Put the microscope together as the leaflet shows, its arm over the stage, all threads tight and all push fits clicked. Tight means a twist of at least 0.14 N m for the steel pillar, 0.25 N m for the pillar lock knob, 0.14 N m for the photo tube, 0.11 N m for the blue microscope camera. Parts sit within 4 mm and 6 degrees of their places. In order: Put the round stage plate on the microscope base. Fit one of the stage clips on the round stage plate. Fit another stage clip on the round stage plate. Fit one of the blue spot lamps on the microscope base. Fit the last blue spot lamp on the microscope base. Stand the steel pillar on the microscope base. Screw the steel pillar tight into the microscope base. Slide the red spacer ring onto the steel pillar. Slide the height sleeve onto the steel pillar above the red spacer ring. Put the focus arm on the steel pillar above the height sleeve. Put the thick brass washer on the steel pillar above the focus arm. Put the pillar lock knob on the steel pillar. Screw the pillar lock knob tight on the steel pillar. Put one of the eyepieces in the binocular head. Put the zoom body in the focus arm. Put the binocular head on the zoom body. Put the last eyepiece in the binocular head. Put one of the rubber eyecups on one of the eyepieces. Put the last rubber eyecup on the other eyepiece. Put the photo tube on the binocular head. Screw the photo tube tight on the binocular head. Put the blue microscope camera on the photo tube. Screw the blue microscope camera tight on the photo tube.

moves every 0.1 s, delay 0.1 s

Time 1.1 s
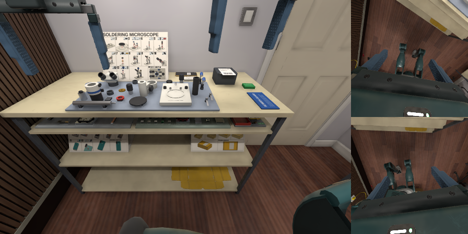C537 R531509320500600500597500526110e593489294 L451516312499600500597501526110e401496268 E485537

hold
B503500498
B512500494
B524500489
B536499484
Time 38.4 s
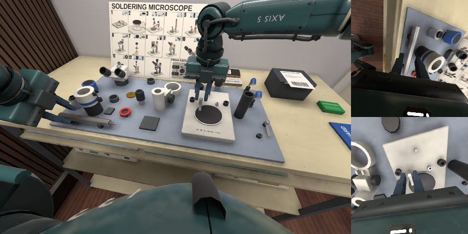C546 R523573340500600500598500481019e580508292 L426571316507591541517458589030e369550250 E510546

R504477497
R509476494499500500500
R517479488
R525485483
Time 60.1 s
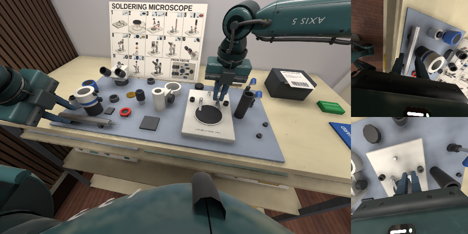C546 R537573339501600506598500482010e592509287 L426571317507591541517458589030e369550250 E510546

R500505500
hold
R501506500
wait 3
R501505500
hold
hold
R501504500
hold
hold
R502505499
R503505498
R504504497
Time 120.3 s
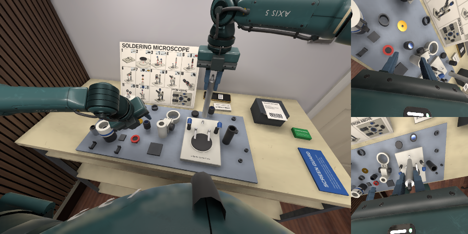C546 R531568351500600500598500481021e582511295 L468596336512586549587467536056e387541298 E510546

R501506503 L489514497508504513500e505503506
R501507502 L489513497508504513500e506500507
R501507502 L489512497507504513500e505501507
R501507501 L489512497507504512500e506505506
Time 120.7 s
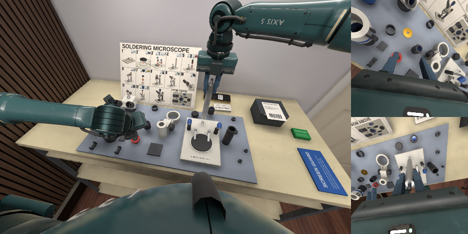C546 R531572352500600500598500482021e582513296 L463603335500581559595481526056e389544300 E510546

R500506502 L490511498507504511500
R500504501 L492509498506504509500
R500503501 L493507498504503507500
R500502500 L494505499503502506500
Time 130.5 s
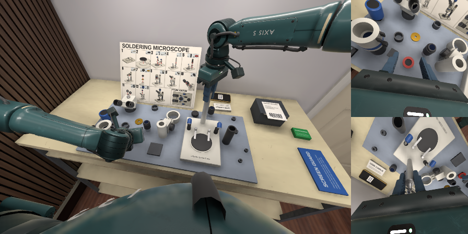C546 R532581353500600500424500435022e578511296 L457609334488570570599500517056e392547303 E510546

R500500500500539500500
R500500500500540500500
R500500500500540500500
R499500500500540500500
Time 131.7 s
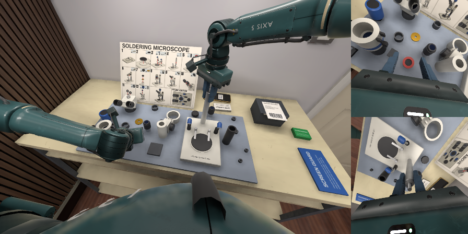C546 R532581353500600500453500588022e572503294 L457609334488570570599500517056e392547303 E510546

R500500500500540500500
R500500500500539500500
R500500500500539500500
R500500500500540500500
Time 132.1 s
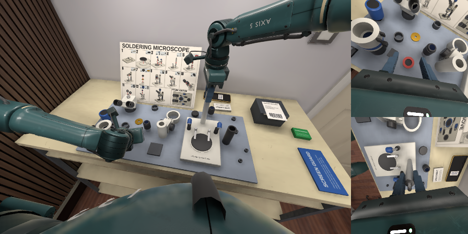C546 R531581353500600500510500599022e569501293 L457609334488570570599500517056e392547303 E510546

R500500500500531500500
R500500500500515500500
hold
hold
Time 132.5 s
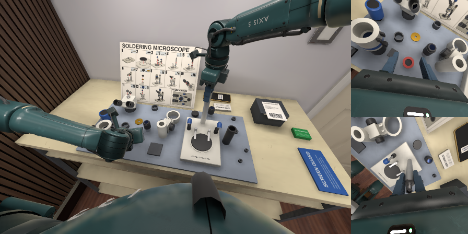C546 R531581353500600500551500586022e567499292 L457609334488570570599500517056e392547303 E510546

R500500500500500500515
R500500500500500500513
hold
hold
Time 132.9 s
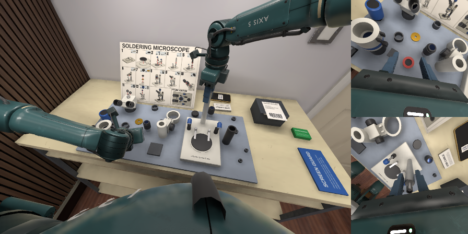C546 R531581353500600500551500586035e567499292 L457609334488570570599500517056e392547303 E510546

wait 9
R500501500
hold
R500501500
hold
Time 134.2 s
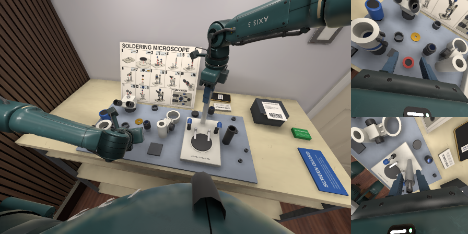C546 R531581353500600500551500586035e567499292 L457609334488570570599500517056e392547303 E510546

hold
R500500500500498500500
R500500500500487500500
R501500500500476500500
R501500500500470500500
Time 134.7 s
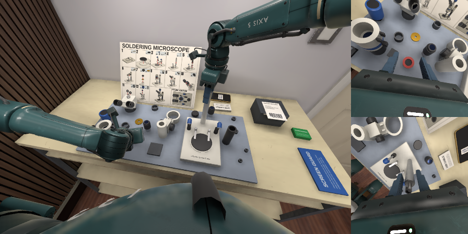C546 R531581353500600500544500590035e567499293 L457609334488570570599500517056e392547303 E510546

R500500500500469500500
R500500500500469500500
R501500500500469500500
R500500500500469500500
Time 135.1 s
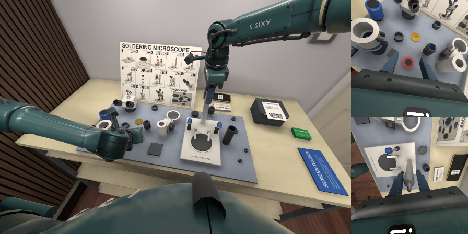C546 R532581353499600500500500600035e570502294 L457609334488570570599500517056e392547303 E510546

R500501500500470500500
R500500500500470500500
R500500499500469500500
R500500499500469500500
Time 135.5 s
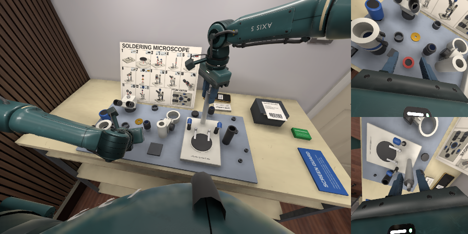C546 R532581353500600500455500590035e573504294 L457609334488570570599500517056e392547303 E510546

R500500500500469500500
R500500500500469500500
R500501500500469500500
R500500500500470500500
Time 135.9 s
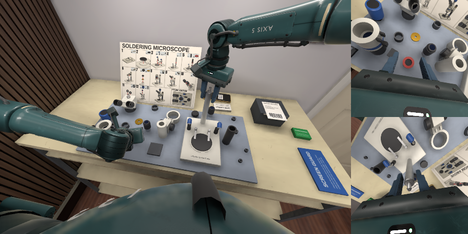C546 R532581353500600500420500559035e575507295 L457609334488570570599500517056e392547303 E510546

R500500500500470500500
R500500500500469500500
R500500500500469500500
R501500500500469500500
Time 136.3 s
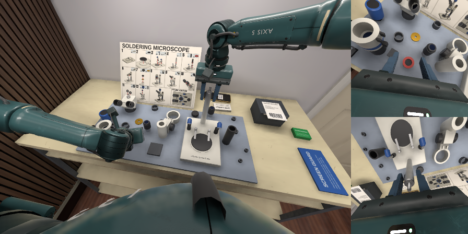C546 R532582353500600499401500517035e577510296 L457609334488570570599500517056e392547303 E510546

R500500500500469501500
R500500500500470500500
R500500500500470500500
R500500500500469500500
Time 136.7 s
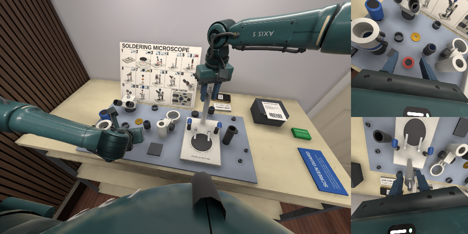C546 R532581353500600499404500471035e578512296 L457609334488570570599500517056e392547303 E510546

R500500500500469500500
R500500500500469500500
R500500499500469500500
R500501500500472500500
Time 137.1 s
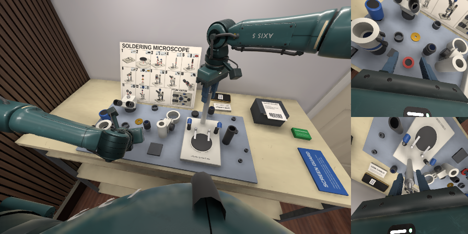C546 R532581353500600499427500431035e580514297 L457609334488570570599500517056e392547303 E510546

R500500500500482500500
hold
R500500500
hold
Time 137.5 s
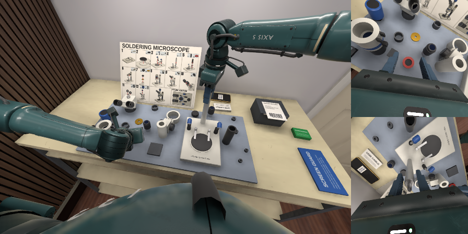C546 R532581353500600500449500414035e580516297 L457609334488570570599500517056e392547303 E510546

hold
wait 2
R499500500500500500493
hold
R500500500500500500493
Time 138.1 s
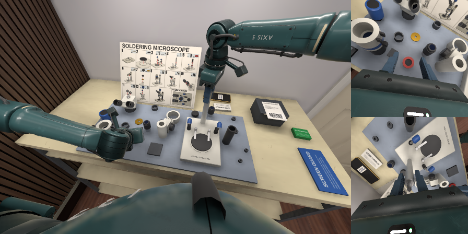C546 R532582353501600500449500414028e580516297 L457609334488570570599500517056e392547303 E510546

hold
R500500500500500500493
hold
R500500500500500500493
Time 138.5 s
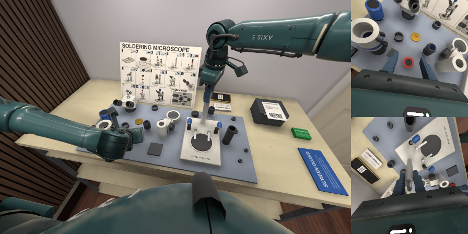C546 R532582353501600500449500414022e580516297 L457609334488570570599500517056e392547303 E510546

R500500500500500500504
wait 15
R500500500500509500500
R500500500500525500500
R500500500500536500500
R500500500500539500500
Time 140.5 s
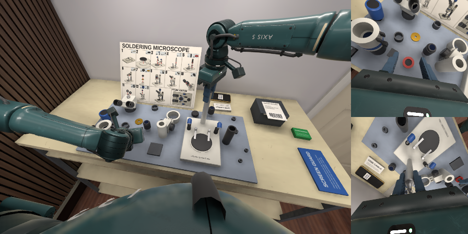C546 R532582353500600500430500429022e580515297 L457609334488570570599500517056e392547303 E510546

R500500500500540500500
R500500500500540500500
R500500500500540500500
R500500500500540500500
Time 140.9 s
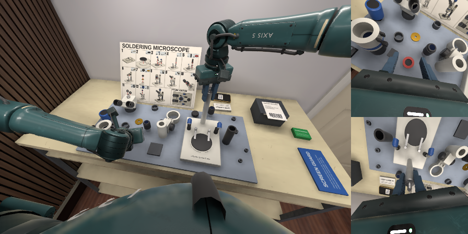C546 R532582353500600499402500481022e579513297 L457609334488570570599500517056e392547303 E510546

R500500500500540500500
R500500500500540500500
R500500500500539500500
R500500500500539500500
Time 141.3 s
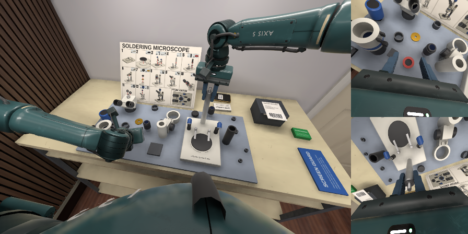C546 R532582353500600499408500540022e578511296 L457609334488570570599500517056e392547303 E510546

R500500500500540500500
R500500500500540500500
R500500500500540500500
R500500500500540500500
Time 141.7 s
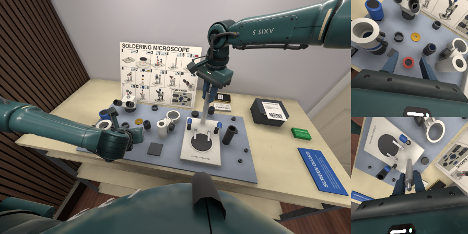C546 R532582353499600500446500584022e577509296 L457609334488570570599500517056e392547303 E510546

R500500500500540500500
R500500500500540500500
R500500500500540500500
R500500500500540500500
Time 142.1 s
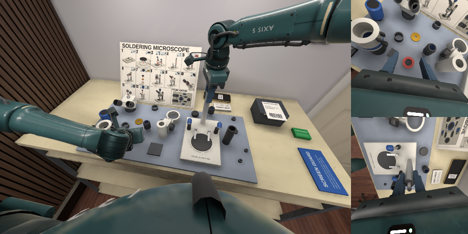C546 R532582353499600500504500600022e575506295 L457609334488570570599500517056e392547303 E510546

R500500500500539500500
R500500500500530500500
R500500500500515500500
hold
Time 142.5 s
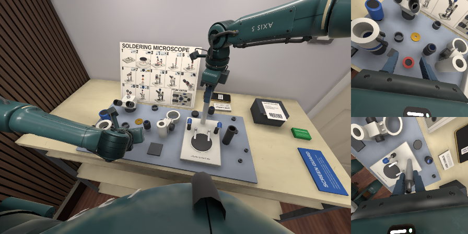C546 R532582353499600500550500586022e573503294 L457609334488570570599500517056e392547303 E510546

hold
R500500500500500500514
R500500500500500500513
hold
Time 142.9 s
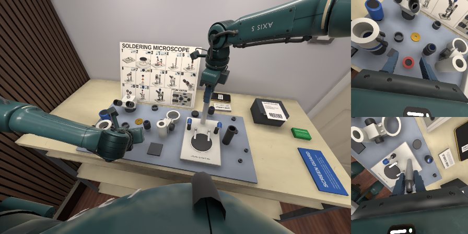C546 R532582353499600500552500586028e573503294 L457609334488570570599500517056e392547303 E510546

hold
hold
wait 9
R500500500500493500500
R500500500500481500500
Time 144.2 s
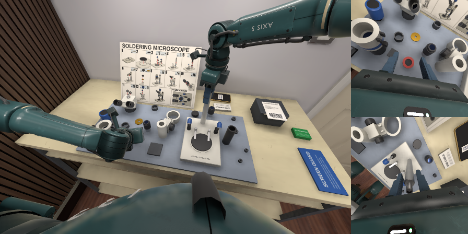C546 R532582353499600500550500586035e573503294 L457609334488570570599500517056e392547303 E510546

R500500500500472500500
R500500500500469500500
R500500500500469500500
R500500500500469500500
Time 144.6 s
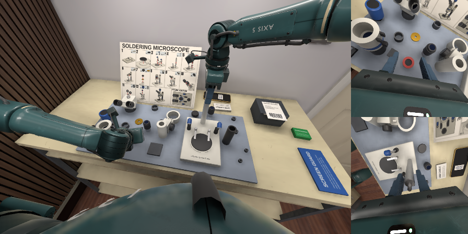C546 R532582353499600500512500599035e574505294 L457609334488570570599500517056e392547303 E510546

R500500500500469500500
R500501500500470500500
R500500500500470500500
R500500500500469500500
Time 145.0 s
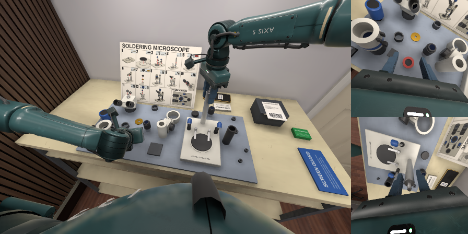C546 R532582353499600500466500594035e576508295 L457609334488570570599500517056e392547303 E510546

R500500500500469500500
R499500500500469500500
R500500500500469500500
R500500500500469500500
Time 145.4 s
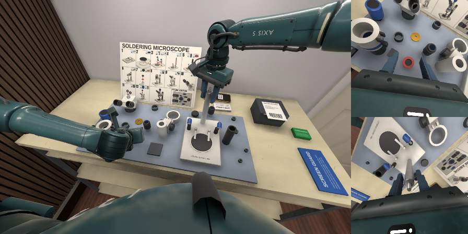C546 R532582353499600499427500569035e578511296 L457609334488570570599500517056e392547303 E510546

R501500500500470500500
R500500500500470500500
R500501500500469500500
R500500500500469500500
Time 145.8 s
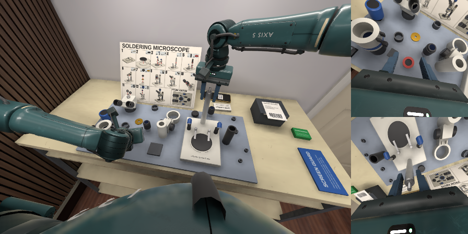C546 R532582353500600499404500529035e579513297 L457609334488570570599500517056e392547303 E510546

R500500500500469500500
R500500500500469501500
R500500500500469500500
R500500500500470500500
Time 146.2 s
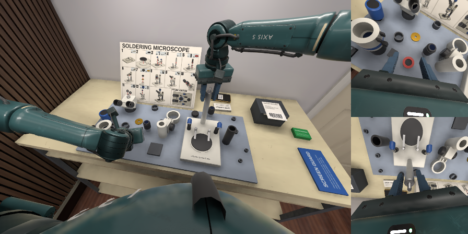C546 R532582353500600499402500483035e580515297 L457609334488570570599500517056e392547303 E510546

R500500500500470500500
R500500500500469500500
R500500500500469500500
R500500500500469500500
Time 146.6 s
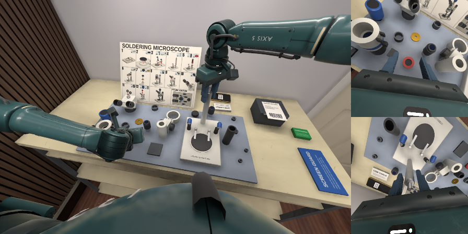C546 R532582353501600499420500440035e580517298 L457609334488570570599500517056e392547303 E510546

R500500500500469500500
R501501500500476500500
hold
R500500499500497500500
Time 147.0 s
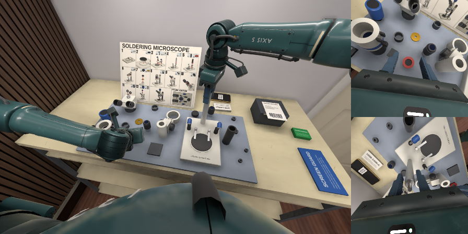C546 R532582353501600499448500414035e581519298 L457609334488570570599500517056e392547303 E510546

hold
hold
R500500501
hold
hold
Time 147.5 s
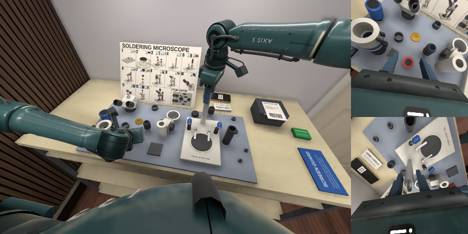C546 R532582353501600500449500414035e581519298 L457609334488570570599500517056e392547303 E510546

hold
R499500500500500500493
hold
R500500500500501500493
R500500500500501500493
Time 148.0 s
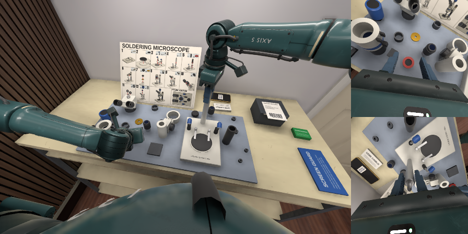C546 R532582353501600499449500414028e581519298 L457609334488570570599500517056e392547303 E510546

R500500500500500500493
hold
hold
R500500500500500500493
R500500500500500500504
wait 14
R500500500500509500500
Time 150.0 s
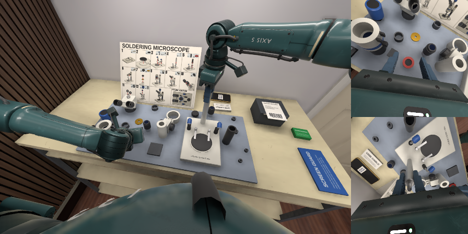C546 R532582353501600499449500414022e581519298 L457609334488570570599500517056e392547303 E510546

R500500500500525500500
R500500500500536500500
R500500500500539500500
R500500500500540500500
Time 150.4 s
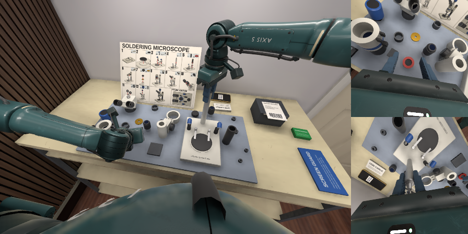C546 R532582353501600499424500435022e581518298 L457609334488570570599500517056e392547303 E510546

R500500500500540500500
R500500500500540500500
R500500500500539500500
R500500500500539500500
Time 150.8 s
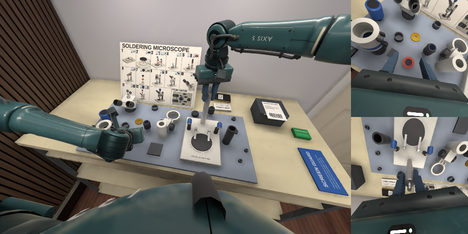C546 R532582353500600499401500489022e580517297 L457609334488570570599500517056e392547303 E510546

R500500500500540500500
R501500500500540500500
R501500500500540500500
R500500500500540500500
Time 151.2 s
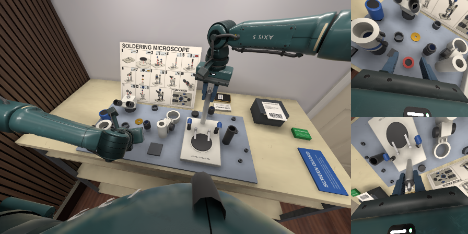C546 R532582353499600499411500546022e580515297 L457609334488570570599500517056e392547303 E510546

R500500500500540500500
R500500500500540500500
R500500500500540500500
R500500500500540500500
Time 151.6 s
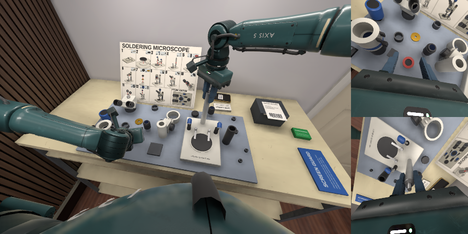C546 R532582353499600500453500588022e579513296 L457609334488570570599500517056e392547303 E510546

R500500500500540500500
R500500500500540500500
R500500500500539500500
R500500500500539500500
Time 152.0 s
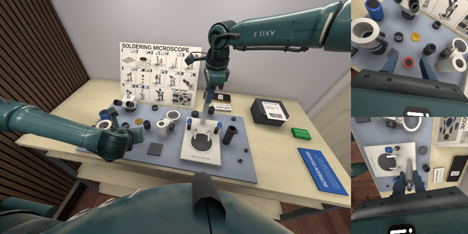C546 R532582353499600500511500599022e578510296 L457609334488570570599500517056e392547303 E510546

R500500500500531500500
R500500500500515500500
hold
hold
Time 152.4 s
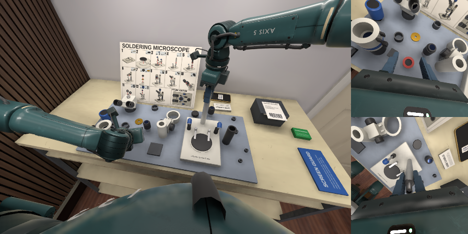C546 R532582353499600501551500586022e577508295 L457609334488570570599500517056e392547303 E510546

R500500500500500500515
R500500500500500500513
hold
hold
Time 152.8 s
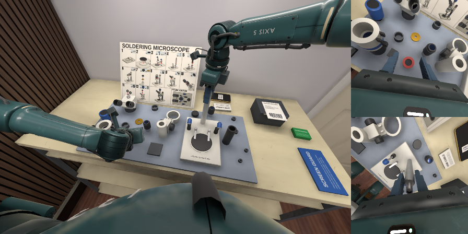C546 R532582353499600501552500586034e577508295 L457609334488570570599500517056e392547303 E510546

hold
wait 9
R500500500500493500500
R500500500500481500500
R500500500500472500500
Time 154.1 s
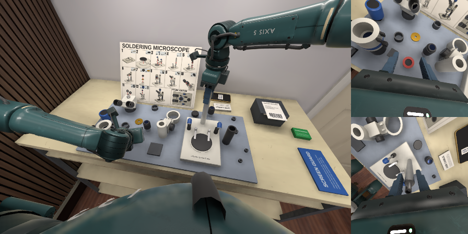C546 R532582353499600501544500590035e577508295 L457609334488570570599500517056e392547303 E510546

R500500500500469500500
R500500500500469500500
R500500500500469500500
R500500500500469500500
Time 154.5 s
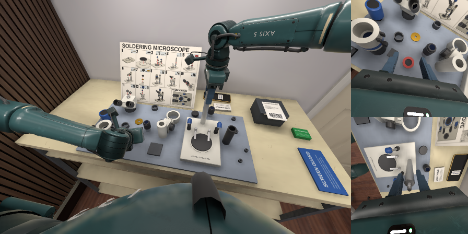C546 R532582353499600500500500600035e579511296 L457609334488570570599500517056e392547303 E510546

R500500500500469500500
R500500500500470500500
R499500500500470500500
R500500500500469500500
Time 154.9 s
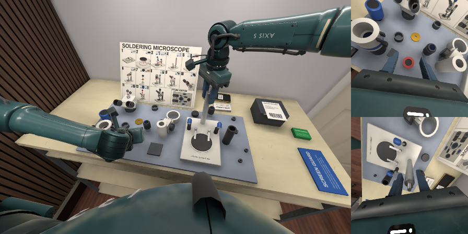C546 R532582353499600499455500590035e580513296 L457609334488570570599500517056e392547303 E510546

R500500500500469500500
R500500499500469500500
R500501500500469500500
R500500500500469500500
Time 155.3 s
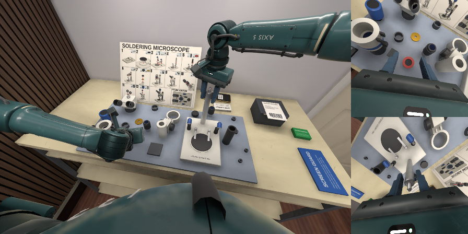C546 R532582353499600499420500560035e580515297 L457609334488570570599500517056e392547303 E510546

R500500500500470500500
R500500500500470500500
R500500500500469500500
R500500500500469500500
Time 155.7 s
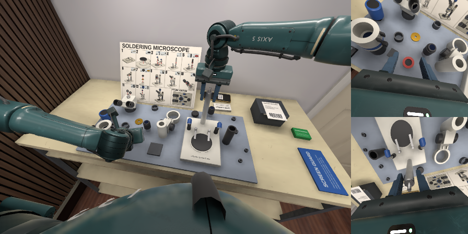C546 R532582353500600499402500518035e581518298 L457609334488570570599500517056e392547303 E510546

R500500500500469500500
R500500500500469500500
R500500500500469501500
R500500500500469501500
